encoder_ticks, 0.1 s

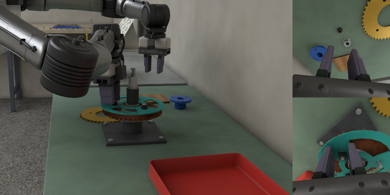R joints 66 41 -81 127 68 -97 107, 394 -142 112, 6 -3 -100, 40 92 0, 30. L joints 86 22 -91 93 86 -87 -41, 533 46 161, 0 0 -100, -92 38 0, 30. Torso joints 372. Base. Camera 419 -1238 418, 7 96 -27, 100 -6 3
2804,2514,1130,3496,2824,947,3268,30,3024,2294,1008,3101,3026,1056,1578,30,372,0,0,2048

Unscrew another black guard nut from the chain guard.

2800,2513,1127,3491,2818,949,3267,8,3024,2294,1008,3101,3026,1056,1578,30,372,0,0,2048
